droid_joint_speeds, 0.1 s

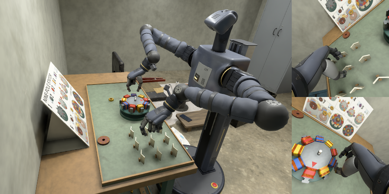R joints 115 39 -113 127 -116 78 -77, 483 -124 126, 0 2 -100, 98 -18 0, 22, tips 16 21 124, 16 70 126, 7 45 63, -10 42 56, -22 42 51. L joints 103 61 -107 127 56 -68 74, 499 219 93, 0 0 -100, -100 2 0, 47, tips 15 -18 124, 24 -81 125, 6 -80 125, -10 -40 66, -21 -39 60. Torso joints 619. Base. Camera 795 808 628, -34 -81 -48, -93 34 9

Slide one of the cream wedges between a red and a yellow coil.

[0.24, 0.97, 0.01, 0.15, 0.16, -0.47, -1.40, 0.79, 0.000, 0.000, 0.000, 0.000, 0.000, 0.000, 0.000, -0.010, 0.022, 0.000, 0.000, 0.030, 0.010, -0.010, 0.040, -0.06, -0.03, -0.03, -0.03, -0.07, 0.03, 0.04, 0.70, 0.000, -0.015, 0.000, -0.002, 0.044, 0.001, 0.000, 0.036, 0.000, 0.000, 0.000, 0.000, 0.000, 0.000, 0.000, 0.011, 0.000, 0.000, 0.00]
